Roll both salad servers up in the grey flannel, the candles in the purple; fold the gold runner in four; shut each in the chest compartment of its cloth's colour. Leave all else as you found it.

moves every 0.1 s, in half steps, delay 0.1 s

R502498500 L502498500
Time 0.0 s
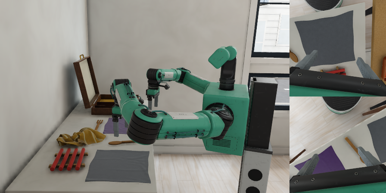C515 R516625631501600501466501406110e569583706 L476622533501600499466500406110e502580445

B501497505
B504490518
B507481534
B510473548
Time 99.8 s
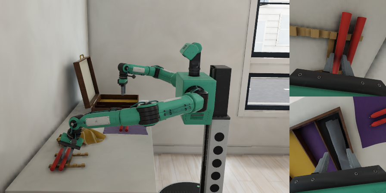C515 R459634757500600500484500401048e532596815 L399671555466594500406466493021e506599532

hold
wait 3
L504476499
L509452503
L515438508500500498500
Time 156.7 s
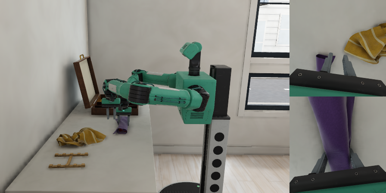C515 R466673685500600500400500498057e490597773 L451641630501600500400501499028e496578549

hold
hold
hold
hold
hold
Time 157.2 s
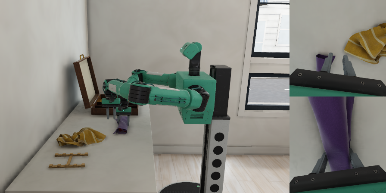C515 R466673685501600500400501498057e490597773 L451641630501600500400501499028e496578549

R502488502
R502474502
R501462504500502502496
R499456506
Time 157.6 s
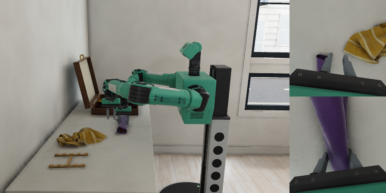C515 R466671686500600500400500498052e490596774 L451641630501600500400501499028e496578549

R497454509500506500496
R498456512500508500500
R497460517500508500496
R498476511500506500500
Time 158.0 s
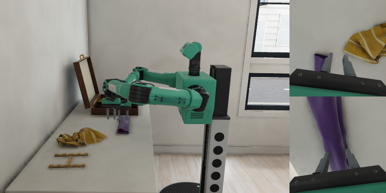C515 R465661687500600500400500503045e492591776 L451641630501600500400501499028e496578549

R500492502500502500496
R502498500
R502498500500500500496
hold
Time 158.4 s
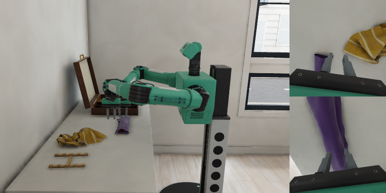C515 R464659689500600500400500505037e492590777 L451641630501600500400501499028e496578549

R502498500500500500496
hold
R502500500500500500496
hold
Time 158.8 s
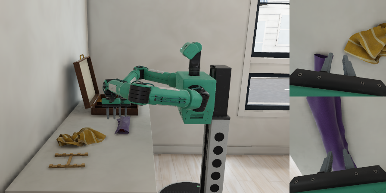C515 R464659689500600500400500505029e492590777 L451641630501600500400501499028e496578549

R502498502500500500496
hold
R502498500500500502496
hold
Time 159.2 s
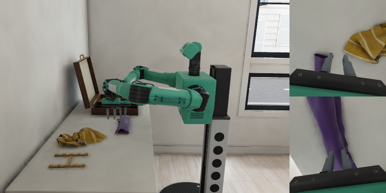C515 R464659689500600500400500505021e492590777 L451641630501600500400501499028e496578549

R502498500500500500496
hold
R502498500500500500497
hold
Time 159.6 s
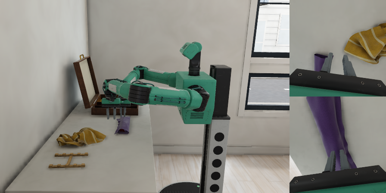C515 R464659689500600500400500505013e492590777 L451641630501600500400501499028e496578549

R502498500500500500497
hold
R504500497500498500528
R505504491500496500500
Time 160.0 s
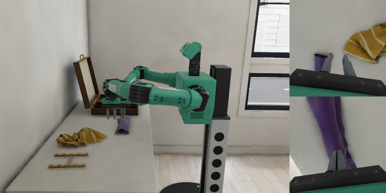C515 R464659689500600500400500505002e492590777 L451641630501600500400501499028e496578549

R506510487500494500540
R506514485500490500500
R504518489500492500500
R503522493
